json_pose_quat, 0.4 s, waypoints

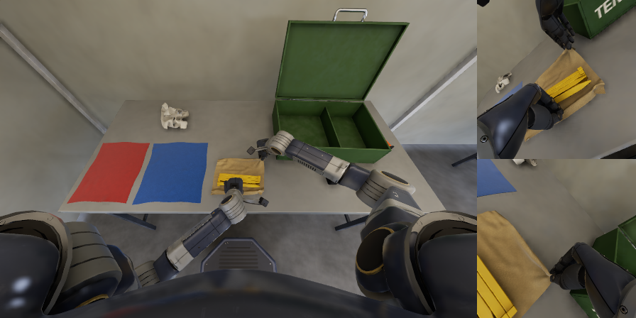R 533 -112 54, -9 -3 -100, 96 25 -10, 0, tips 12 39 125, 18 50 125, 3 48 126, -12 47 122, -28 49 109. L 366 2 20, 7 0 -100, -100 -1 -7, 0, tips 14 -45 124, 21 -52 126, 4 -47 126, -12 -47 122, -28 -49 110. Base. Head 0 57. Camera 103 -1 704, 54 0 -84, 0 -100 0
{"right": {"position": [0.533, -0.112, 0.054], "rotation": [0.029, -0.610, -0.791, 0.039], "gripper": 0.000, "thumb": [0.012, 0.039, 0.125], "index": [0.018, 0.050, 0.125], "middle": [0.003, 0.048, 0.126], "ring": [-0.012, 0.047, 0.122], "little": [-0.028, 0.049, 0.109]}, "left": {"position": [0.366, 0.002, 0.020], "rotation": [0.024, -0.711, 0.703, -0.024], "gripper": 0.000, "thumb": [0.014, -0.045, 0.124], "index": [0.021, -0.052, 0.126], "middle": [0.004, -0.047, 0.126], "ring": [-0.012, -0.047, 0.122], "little": [-0.028, -0.049, 0.110]}, "base": [0.000, 0.000, 0.000], "head": [0.000, 0.996]}

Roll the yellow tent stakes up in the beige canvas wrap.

{"right": {"position": [0.534, -0.112, 0.054], "thumb": [0.018, 0.070, 0.112], "index": [0.020, 0.034, 0.119], "middle": [0.005, 0.040, 0.122]}, "left": {"position": [0.371, 0.002, 0.031], "rotation": [0.015, -0.711, 0.703, -0.014], "thumb": [0.017, -0.064, 0.115], "index": [0.020, -0.038, 0.120], "middle": [0.005, -0.041, 0.122], "ring": [-0.012, -0.047, 0.121], "little": [-0.028, -0.050, 0.110]}, "head": [0.003, 0.994]}
